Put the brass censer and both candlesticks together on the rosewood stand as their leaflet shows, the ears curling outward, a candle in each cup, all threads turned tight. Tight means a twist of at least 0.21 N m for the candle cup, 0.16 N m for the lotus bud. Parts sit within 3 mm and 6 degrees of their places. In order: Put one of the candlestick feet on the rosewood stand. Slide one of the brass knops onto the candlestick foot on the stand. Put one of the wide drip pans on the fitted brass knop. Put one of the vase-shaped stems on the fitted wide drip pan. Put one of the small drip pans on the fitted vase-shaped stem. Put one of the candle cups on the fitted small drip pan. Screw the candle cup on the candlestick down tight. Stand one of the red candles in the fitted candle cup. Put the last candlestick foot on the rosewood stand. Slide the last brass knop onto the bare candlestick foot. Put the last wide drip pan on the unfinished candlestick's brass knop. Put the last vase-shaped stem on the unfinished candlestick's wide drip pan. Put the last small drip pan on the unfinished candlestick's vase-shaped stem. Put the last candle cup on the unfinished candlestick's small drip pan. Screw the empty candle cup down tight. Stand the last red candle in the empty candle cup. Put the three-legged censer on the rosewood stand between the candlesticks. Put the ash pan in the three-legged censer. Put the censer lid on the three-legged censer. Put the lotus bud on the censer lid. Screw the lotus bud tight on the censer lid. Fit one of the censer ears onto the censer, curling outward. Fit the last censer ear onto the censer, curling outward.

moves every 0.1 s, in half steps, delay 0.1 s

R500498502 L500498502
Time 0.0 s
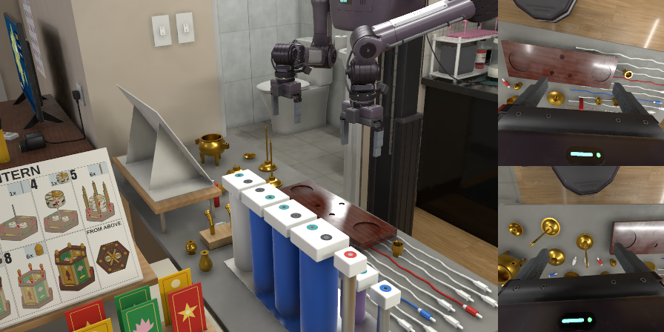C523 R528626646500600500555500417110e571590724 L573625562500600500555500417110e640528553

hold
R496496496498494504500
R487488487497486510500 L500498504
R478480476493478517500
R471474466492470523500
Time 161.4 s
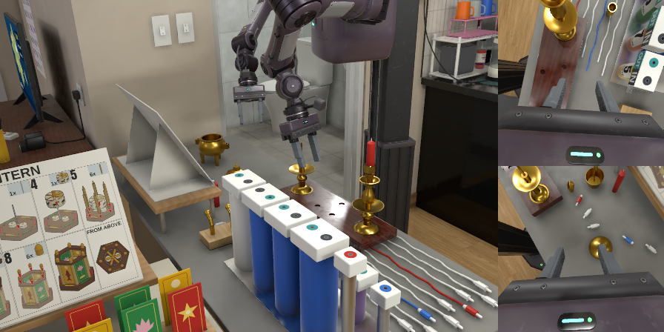C523 R496633659501586450400501499056e524533750 L538632558522594474423500436050e526521519

R441528585500540500500
R441528585500540500500
R441528585500540500500
R443528587502542500500
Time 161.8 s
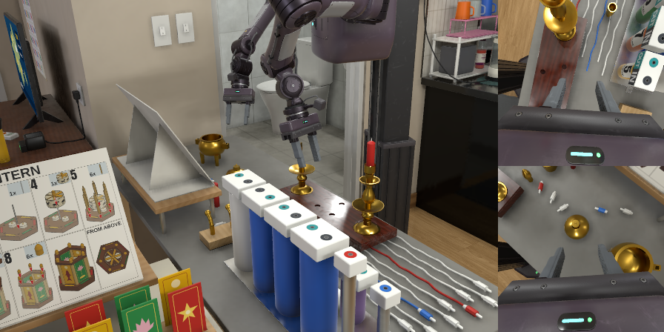C523 R483640678486586452405501530056e534533754 L538632558522594474423500436050e526521519

R443526587502542502500
R443526587500540502500
R443528587500540500500
R443528587500542500500
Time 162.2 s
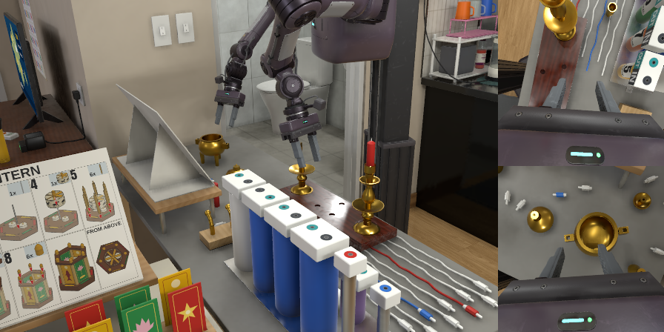C523 R469646698471586459418501558056e536533755 L538632558522594474423500436050e526521519

R443528587502542502500
R443526587502540502500e469510488
R446524583500538502500
R450522576500536502500
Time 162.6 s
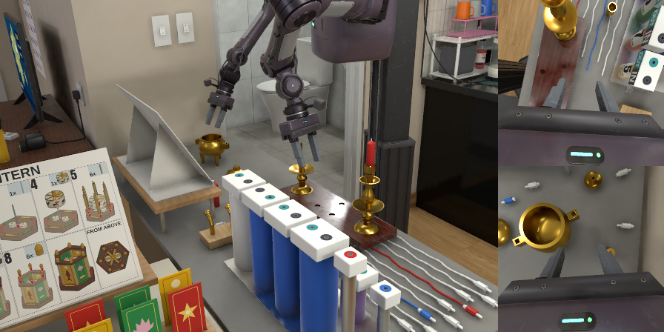C523 R456653717460587470440500580056e532535754 L538632558522594474423500436050e526521519

R465530561502528500500
R475532542502520500500
R486536523500512500500
R495534510500506502500
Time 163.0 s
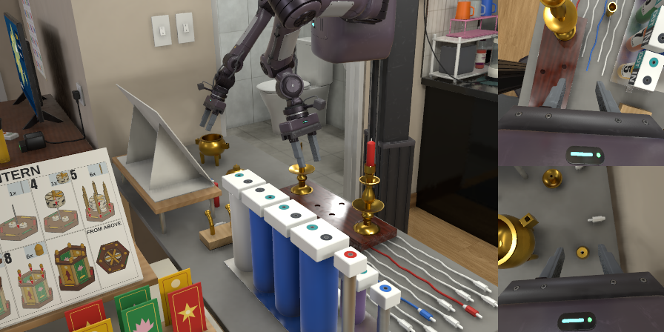C523 R448660730455587478457501590056e526539750 L538632558522594474423500436050e526521519

R500520502
hold
R504498498
hold
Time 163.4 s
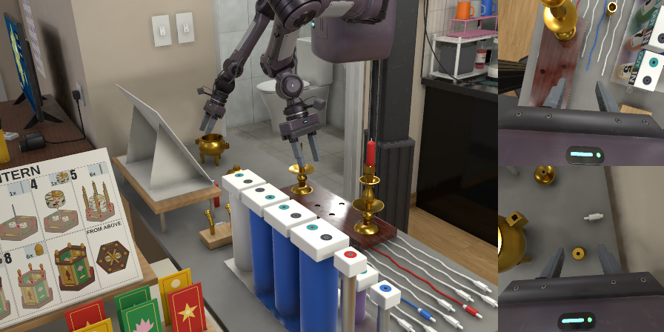C523 R447664730454586479458500591056e524542748 L538632558522594474423500436050e526521519

hold
hold
R502496498
R502496496
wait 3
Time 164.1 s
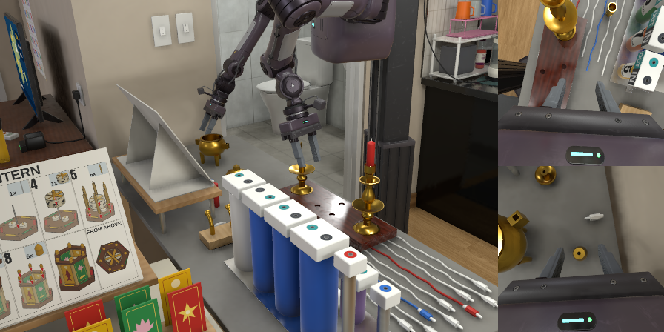C523 R447664730454586479458500591056e524542748 L538632558522594474423500436050e526521519

R504502496
R504508494
R504512494
R504512494
R504516496
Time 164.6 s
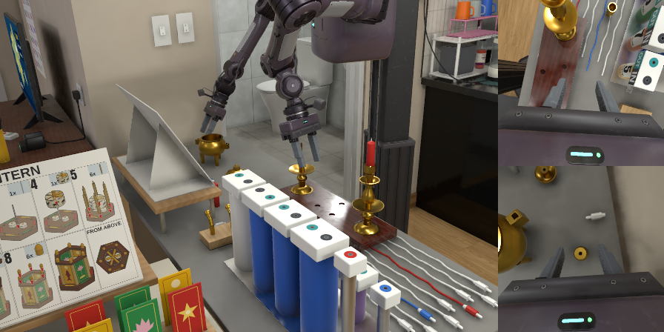C523 R448666729454586479458500591056e523543748 L538632558522594474423500436050e526521519

R502526498
R502540498
R502546498
R504538498
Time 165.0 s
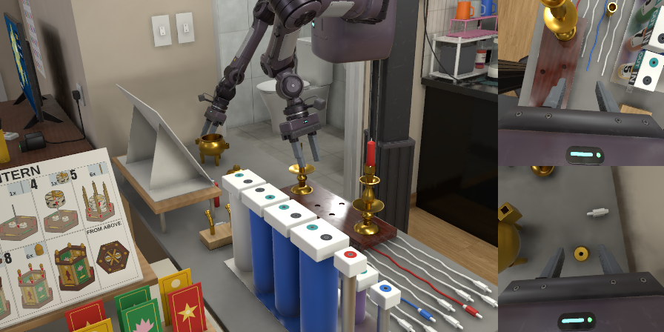C523 R448673729454586479458500591056e520547745 L538632558522594474423500436050e526521519

R504526500502500500460
R502514500502500500460
R502504500500500500460
R502500498
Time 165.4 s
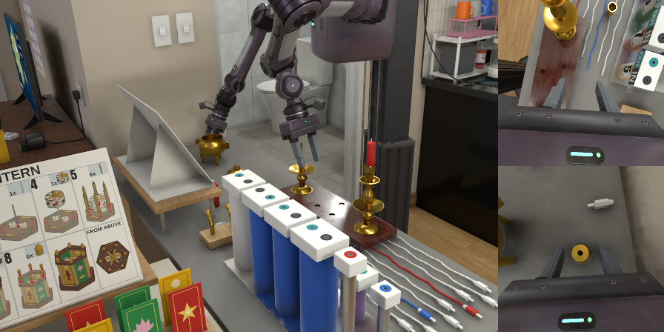C523 R448679729455587479458500591056e518553741 L538632558522594474423500436050e526521519

R502498498500500500460
R502498498500500500464
hold
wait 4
R502476498
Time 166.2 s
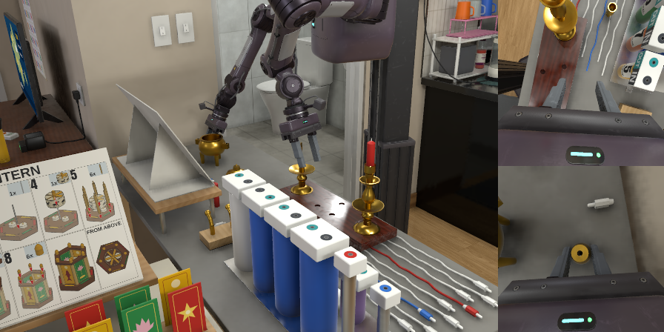C523 R448680729455587479458500591033e518553741 L538632558522594474423500436050e526521519

R502452494500498500500
R501428484500492500500e514446527
R506414469500486500500e523444530
R506410451500478500500e530456530
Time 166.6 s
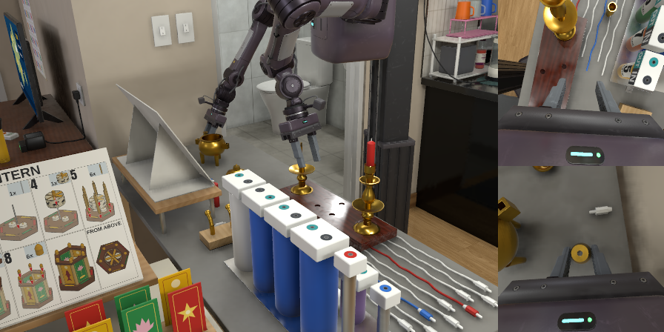C523 R448671727456587478456500590033e520546745 L537632558522594474423500436050e526521519

R507414437500470500500e526462522
R506414429500466500500
R506414425498464500500
R508416425498464500500
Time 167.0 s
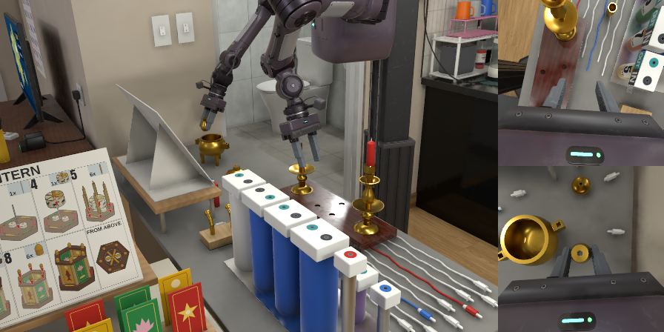C523 R449653715461587470438500579033e527536751 L538632558522594474423500436050e526521519

R508414427500464500500
R508414425500464500500
R510414425500464500500
R514418423500462500500
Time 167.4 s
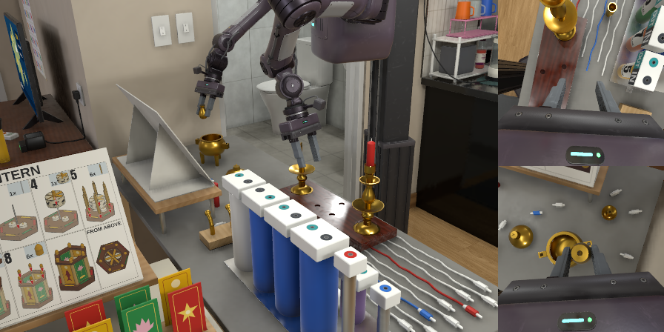C523 R451635699470587460420500559033e530532753 L538632558522594474423500436050e526521519

R522424420500460500500
R531432415500460500500
R543442414498458500500
R555456413498456500500e471484484
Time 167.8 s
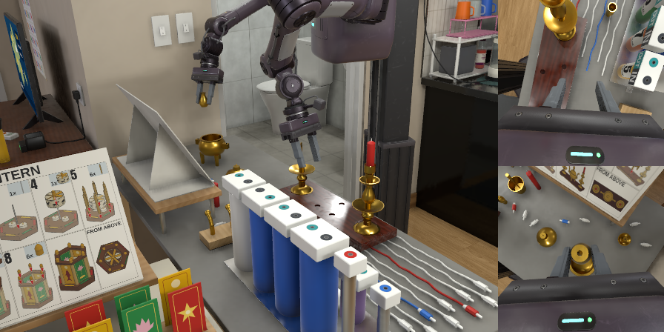C523 R455619683483587454406500534033e527529752 L538632558522594474423500436050e526521519

R565468414500458500500
R573484416500460500500
R578498421500462500500
R580504425500464500500
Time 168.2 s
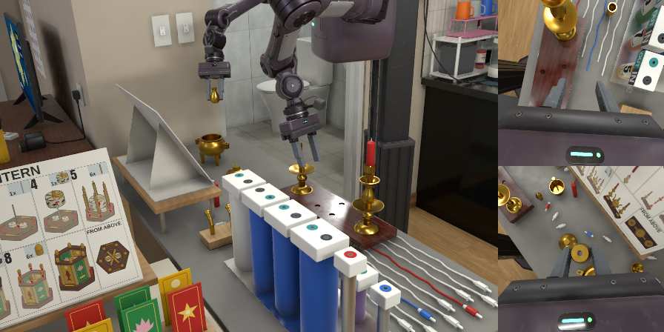C523 R469612664499587450400500502033e521527748 L538632558522594474423500436050e526521519

R582508427500464500500
R585512429498464500500
R585512429498466500500e453498462
R585510431500466498500e444498452
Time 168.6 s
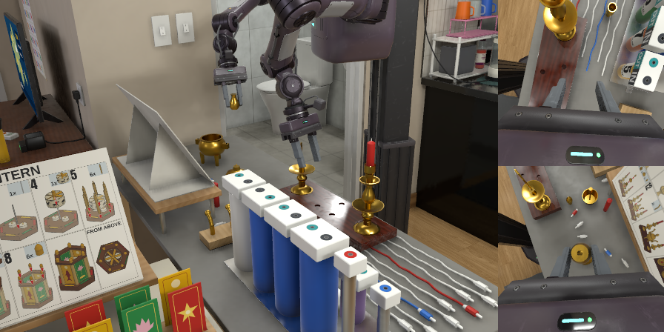C523 R487615648512587452403500475033e513528743 L538632558522594474423500436050e526521519

R583510431500466500500
R583512431500466500500
R583510431500464500500
R583510431500464500500
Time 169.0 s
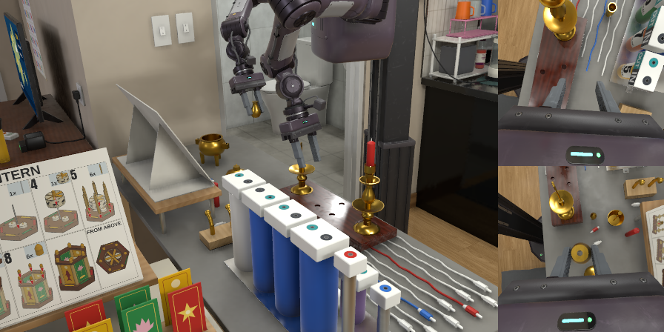C523 R505618633525587457413500450033e501529731 L538632558522594474423500436050e526521519

R581512431500466500500
R581512433498466500500
R577510438498468500500e462512399
R562508451500474500500e473508412
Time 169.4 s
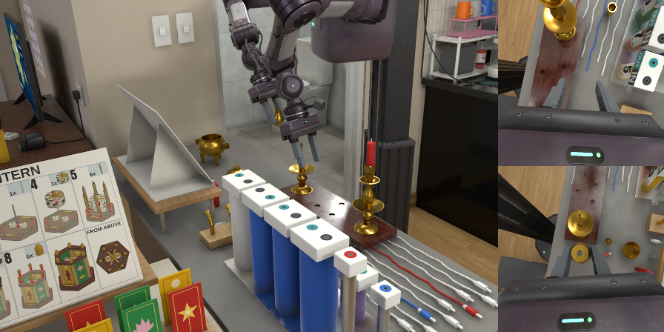C523 R523621618535587465430500429033e490533711 L538632557522594474423500436050e526521519

R545510466500480500500
R529518482
R515524493500496500500
R506516500
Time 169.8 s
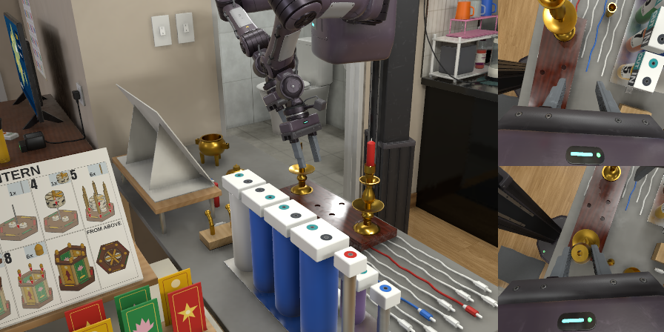C523 R533624609540587471441500419033e486536696 L538632557522594474423500436050e526521519

R500504502498498500500
R500498502
R502498502500500500500
hold
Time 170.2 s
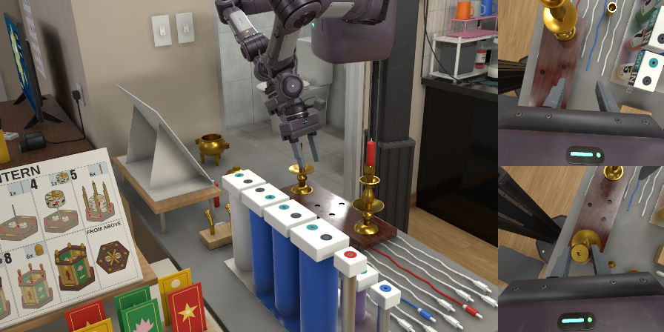C523 R534627609541587471443500418033e486537695 L538632557522594474423500436050e526521519

R504500498
R507502491
R515504481
R518504472
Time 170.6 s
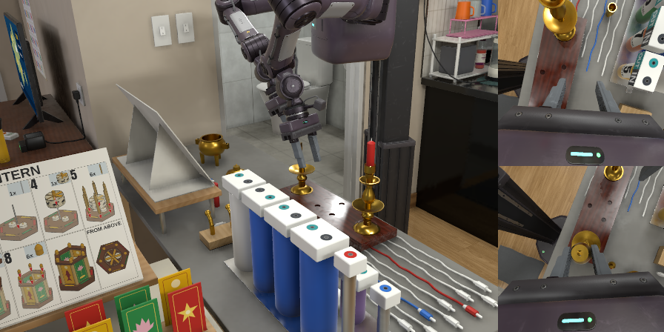C523 R535627608541587471443500418033e486538693 L538632557522594474423500436050e526521519

R516504477
R511504487
R506506496
R502510502
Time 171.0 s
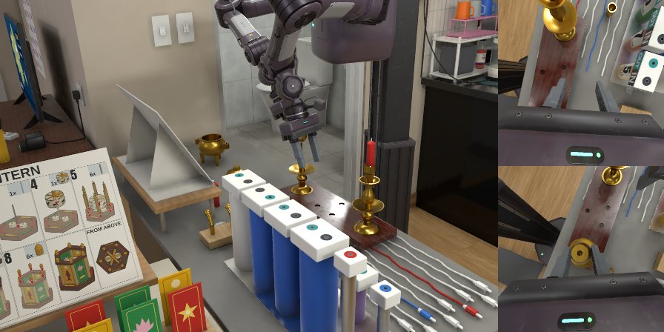C523 R537629603541587472442500418033e486540688 L538632557522594474423500436050e526521519

R502510504
R502508502
R502504502
hold
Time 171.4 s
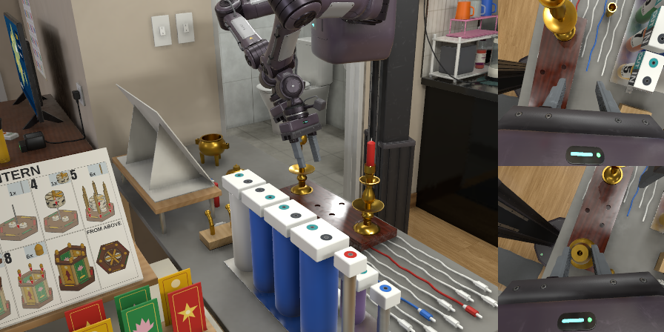C523 R538631602541587471442500418033e486542687 L538632557522594474423500436050e526521519

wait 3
R502498504
R502498506
hold
hold
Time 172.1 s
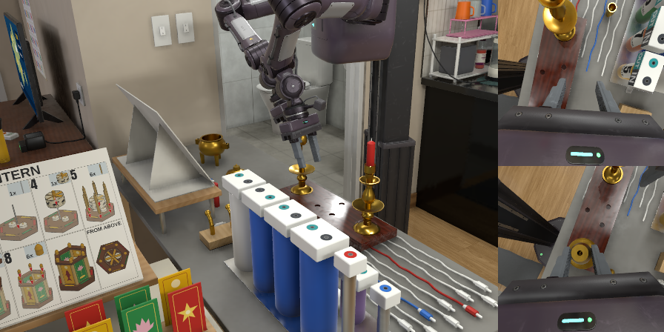C523 R538631603541587471442500418033e486542687 L538632557522594474423500436050e526521519

R502516506
R502536504
R502548504
R502552504
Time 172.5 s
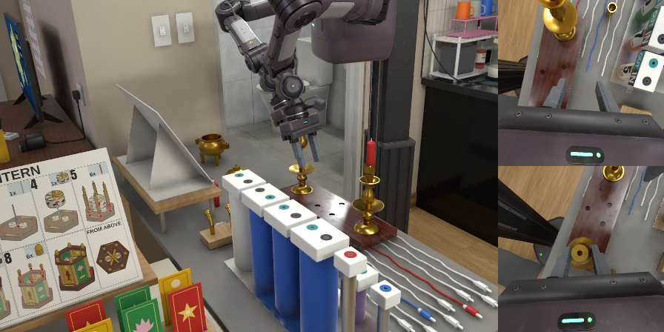C523 R538635603541587471442500418033e486544687 L538632557522594474423500436050e526521519

R502554504
R502550504
R502538506
R502526506500500500519
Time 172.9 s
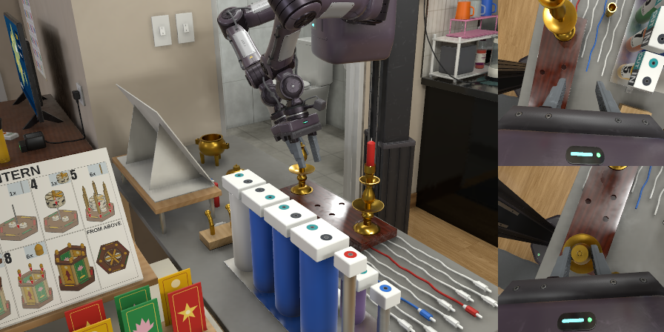C523 R538647603541587471442500418033e488551685 L538632557522594474423500436050e526521519

hold
R502502504
hold
hold
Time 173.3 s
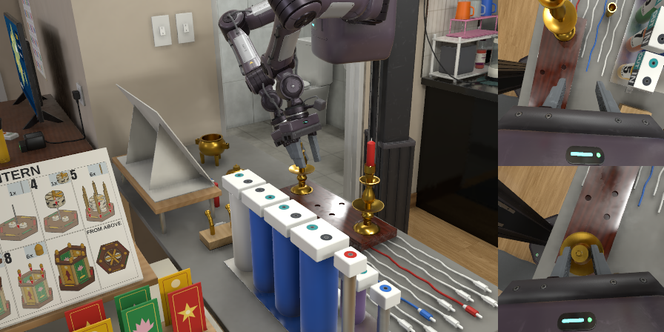C523 R538650603541586471442500418033e488552685 L538632557522594474423500436050e526521519

hold
hold
hold
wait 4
R500476502
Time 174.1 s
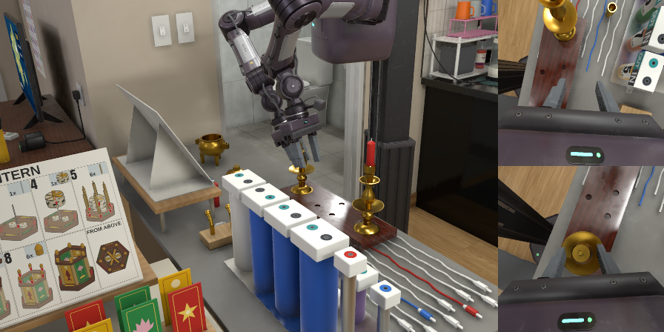C523 R538650603541587471442500418052e489552684 L538632557522594474423500436050e526521519

R500450502
R502422502
R502404502
R496408502500504500500
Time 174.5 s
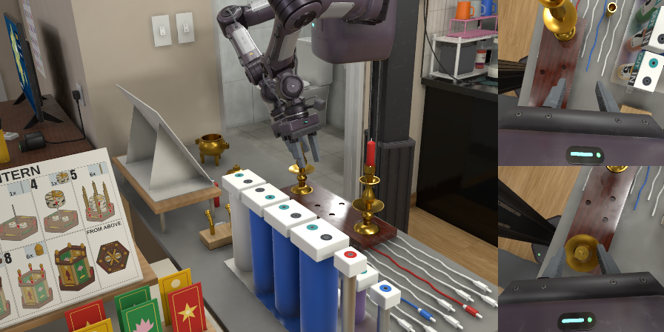C523 R537640603541587471442500418052e487547686 L538632557522594474423500436050e526521519

R489422507500510500500
R471444512502522500500
R451462518502534500500
R432476526502548502500
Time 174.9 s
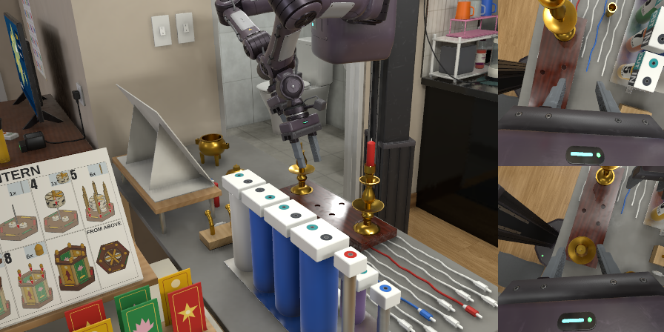C523 R534623604538587468435500424052e486538693 L538632557522594474423500436050e526521519

R416484531502558502500
R408488533502564502500
R404486534502566502500e524486568
R401486536502568502500
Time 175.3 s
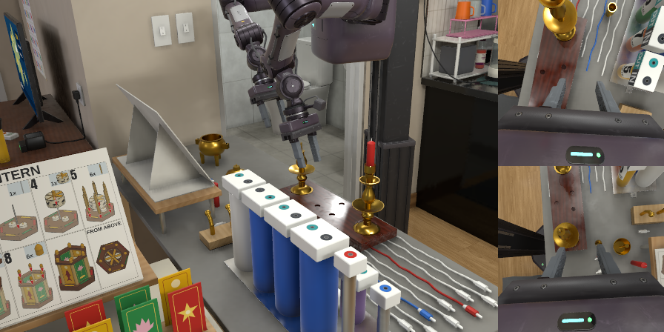C523 R516619610521588457410501457052e489536710 L538632557522594474423500436050e526521519

R403486538502568502500
R403486538504568500500
R403488540504568500500
R401486540504568500500
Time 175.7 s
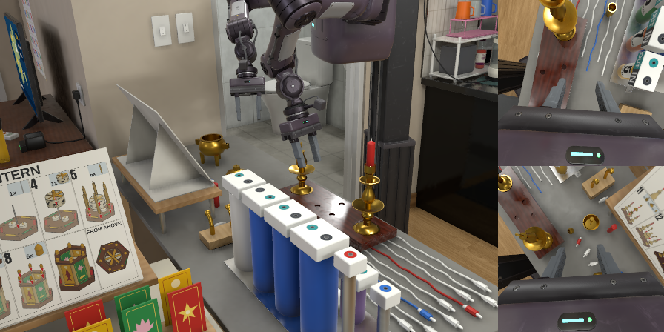C523 R494616618497589455400501508052e494533721 L538632558522594474423500436050e526521519

R403486542504566500500
R407486540502566500500e500488494
R413488539502564500500
R432490532502550500500
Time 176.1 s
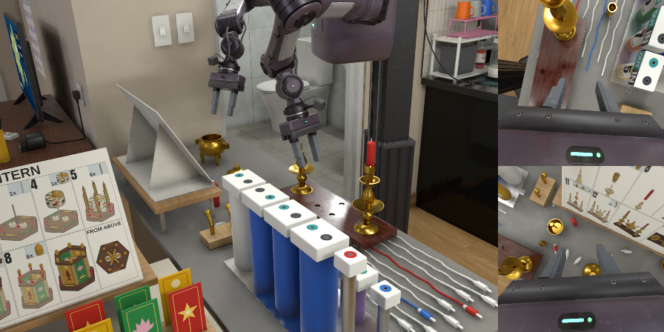C523 R472613626476590464417501556052e496531724 L538632558522594474423500436050e526521519

R456492522502534500500
R477494510502518500500
hold
hold
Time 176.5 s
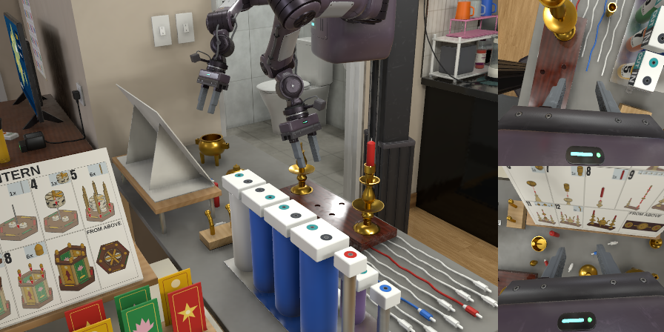C523 R460612631468591473436501577052e495530722 L538632558522594474423500436050e526521519

R504498502
hold
R502506502e498506498 L502506500e500508500
R502518500e498518498 L502518500e500520500
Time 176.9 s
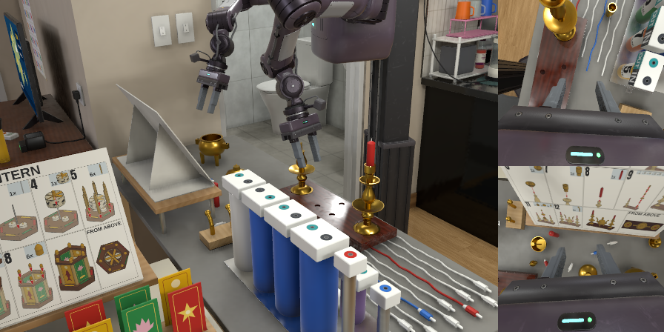C523 R460612631468591473436500577052e495530722 L538632558522594474423500436050e526521519

R502532500e498532498 L502532500e498532502
R502542500e498540498 L502542502e496542504
R502550500e498546498 L502550502e498548502
R502546500e500546498 L500546500e500546502
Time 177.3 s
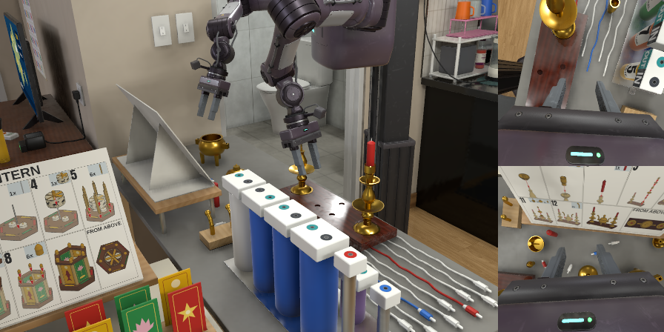C523 R460619631468591473436500577052e495537721 L538639557522594474423500436050e526527519

R504540500e500544498 L502540500e502544500
R502538500e500544498 L502540500e500542502
R502540502e500542498 L502542500e498542502
R502536502e500538498 L500536500e500538500
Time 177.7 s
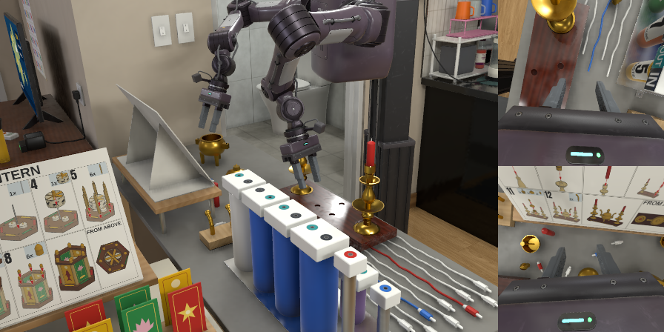C523 R460629631468591473436500577052e494546721 L538649557522594474423500436050e526537519

R502528500e500532498 L502528502e502530500
R502532500e498534498 L502534502e500534502
R502540502e500542498 L502542500e500540500
R502540500e500542498 L502540500e500540502
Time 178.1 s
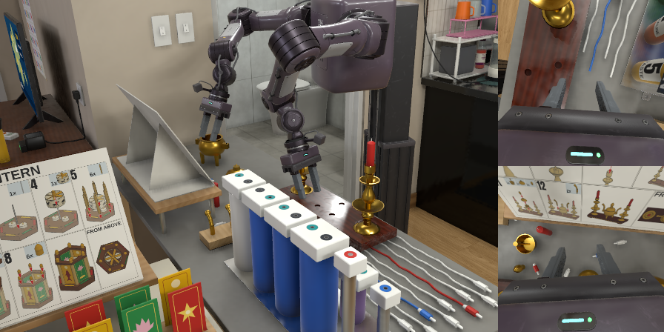C523 R460637631468591473436500577052e494554721 L538657558522594474423500436050e526545519

R502538500e500540498 L502536500e500538502
R502532500e500536498 L502532502e500536502
R502522502e500530500 L502524502e504530498
R502510502e500520498 L502510500
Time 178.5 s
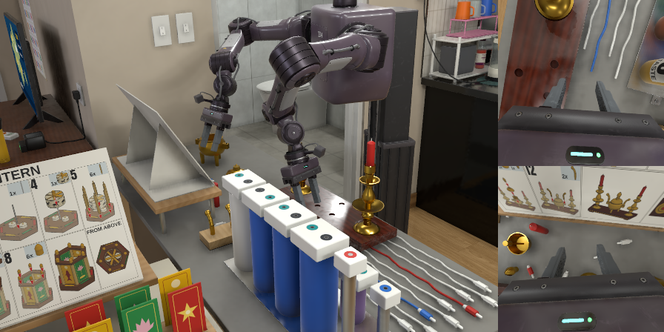C523 R460646631468591473436500577052e494563721 L538665558522594474423500436050e526554519

Re498506500
hold
hold
hold
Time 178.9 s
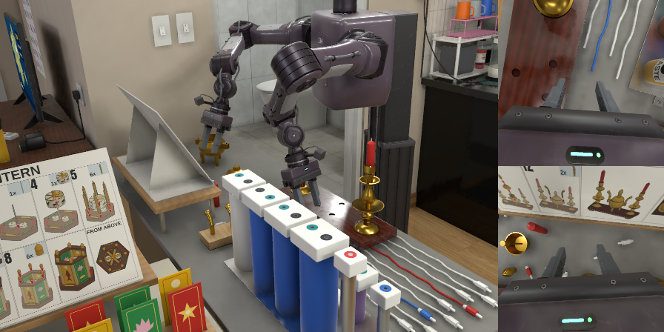C523 R460647631468591473436500577052e495565722 L538667557522594474423500436050e526556519

R496500522500498502520
R490500547500494502500
R484498574498490502500
R477498594498488502500
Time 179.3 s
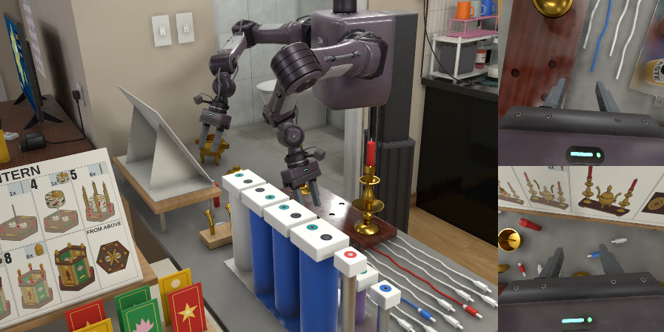C523 R458647638468590472434500575066e497565726 L538667557522594474423500436050e526556519

R474498602498486502500
R472498603498486502500
R472500605498486502500
R472500603498486502500
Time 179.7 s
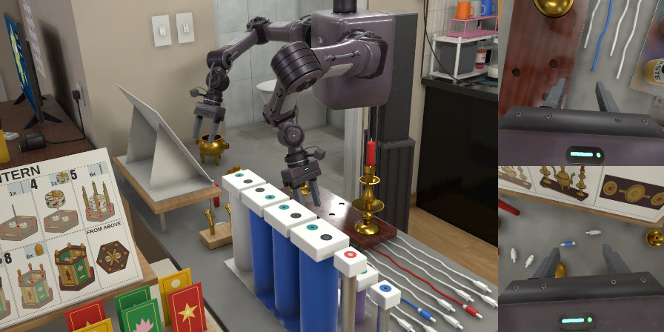C523 R452647660470589467426500568072e512565742 L538667558522594474423500436050e526556519

R468504599498486502500
R457508594498486502500e521494514
R442518581498484502500
R429528564496484502500
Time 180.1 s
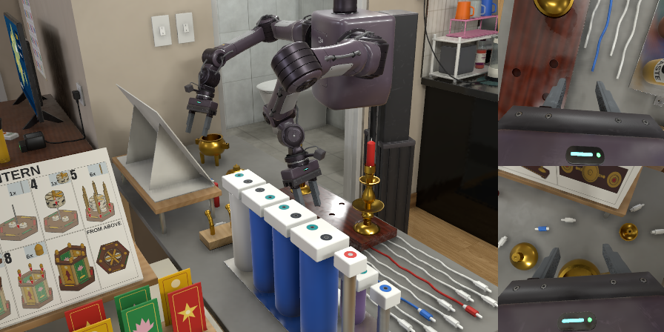C523 R443648682472588462419500559072e522564749 L538667558522594474423500436050e526556519

R419540543498486500500
R412544523498486502500
R413546511498486502500
R416546505498488502500
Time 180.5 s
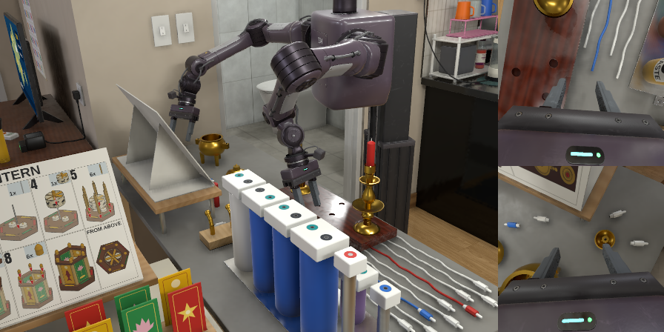C523 R424658690477587457413501549072e511567741 L538667558522594474423500436050e526556519

R434544501500492502500
R454544500500494502500
R474542498500496502500
R490538499
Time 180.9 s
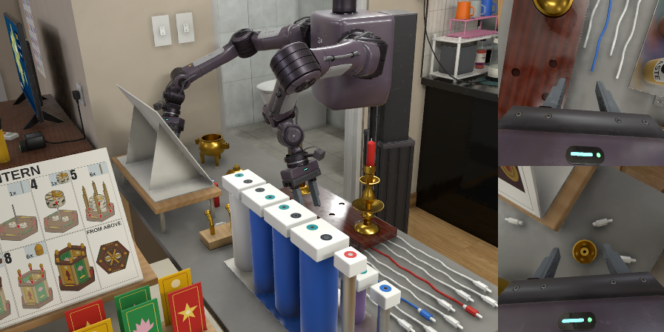C523 R411668691479587454410501543072e497573725 L538667558522594474423500436050e526556519

R500524500
hold
hold
hold
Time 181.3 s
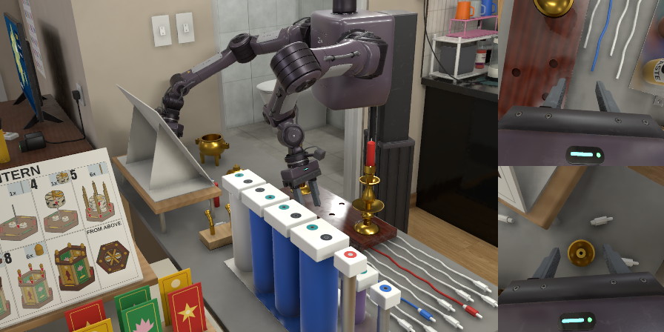C523 R410673691479587455409500542072e495577720 L538667558522594474423500436050e526556519

hold
hold
R504496496
hold
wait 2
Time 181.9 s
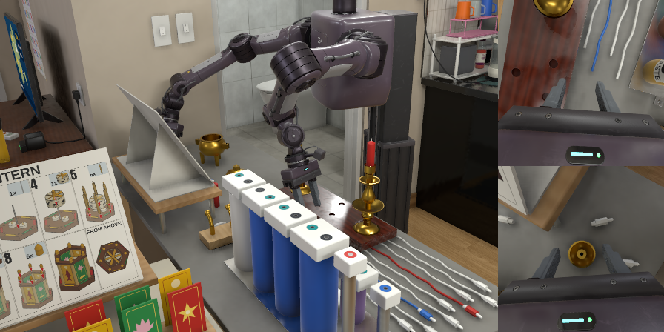C523 R410672691479587455410500543072e495577720 L538667558522594474423500436050e526556519

R504514498
R504528498
R504532498
R502526500500500502460
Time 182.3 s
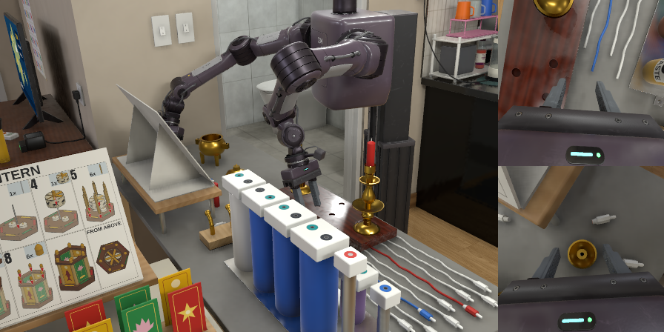C523 R410677690479587455410500543072e495579719 L538667558522594474423500436050e526556519

R504518498500500502460
R504506498500500500460
R504500500
R504498500500500500460
